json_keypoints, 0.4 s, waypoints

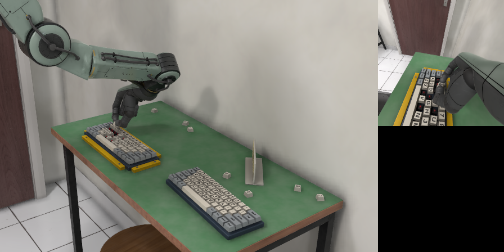R 385 335 45, -39 -13 -91, -32 95 0, 2, tips 24 40 129, 24 70 131, 8 53 79, -13 50 70. Base. Camera 506 -1042 650, 6 91 -41, 100 -7 1
{"arm": {"points": [431.8, 350.7, 154.7, 388.2, 324.8, 45.3, 381.2, 345.9, 45.4], "thumb": [23.6, 40.1, 128.9], "index": [24.2, 70.0, 130.8], "middle": [8.1, 52.8, 79.1], "ring": [-13.5, 50.4, 69.7]}, "base": [0.0, 0.0, 0.000]}

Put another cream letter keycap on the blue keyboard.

{"arm": {"points": [423.4, 355.5, 147.9, 381.9, 327.2, 38.4, 374.0, 345.6, 38.5], "thumb": [24.0, 44.1, 127.0], "index": [25.3, 66.0, 129.0], "middle": [8.2, 52.9, 79.1], "ring": [-13.5, 50.4, 69.6]}, "base": [-0.1, 0.0, 0.000]}
